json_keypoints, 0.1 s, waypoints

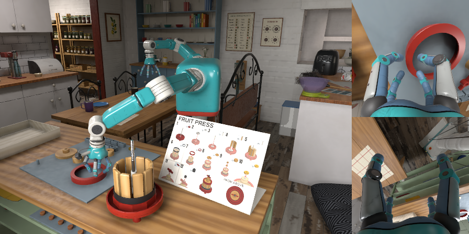R 393 -280 319, 0 0 -100, 0 100 0, 126, tips 0 -73 123, 72 0 123, 0 72 123, -72 0 123. L 380 683 60, 13 -6 -99, 96 26 11, 43, tips 0 29 123, 28 0 123, 0 -28 123, -28 0 123. Base. Camera -121 1615 632, 16 -94 -31, -99 -17 0
{"right": {"points": [393.4, -280.5, 438.6, 393.3, -353.5, 318.6, 393.2, -207.4, 318.6], "thumb": [0.0, -72.6, 123.2], "index": [72.4, 0.0, 123.3], "middle": [0.0, 72.4, 123.3], "ring": [-72.4, 0.0, 123.3]}, "left": {"points": [364.6, 691.0, 179.1, 410.0, 691.3, 63.6, 349.3, 675.2, 57.0], "thumb": [0.0, 28.5, 123.0], "index": [27.9, 0.0, 123.2], "middle": [0.0, -28.0, 122.9], "ring": [-28.4, 0.0, 123.0]}, "base": [0.0, 0.0, 0.000]}

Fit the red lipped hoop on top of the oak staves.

{"right": {"points": [393.8, -280.6, 438.4, 393.8, -353.7, 318.4, 393.7, -207.6, 318.4]}, "left": {"points": [365.3, 691.9, 169.8, 410.2, 692.3, 54.2, 349.5, 676.0, 47.8], "index": [28.0, 0.0, 123.1], "middle": [0.0, -28.1, 122.8], "ring": [-28.5, 0.0, 122.9]}}
